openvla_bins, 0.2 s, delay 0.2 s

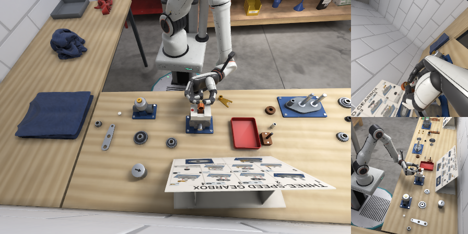R 102 -51 664, -8 87 -48, -100 -8 2, 2, tips 25 49 155, 27 80 158, 9 64 89, -14 61 79, -31 59 72. Camera 721, -8 -49 -87

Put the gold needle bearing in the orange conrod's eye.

128 131 127 128 128 128 0 128 128 128 128 128 128 128 128 128 128 128 128 128 128 128
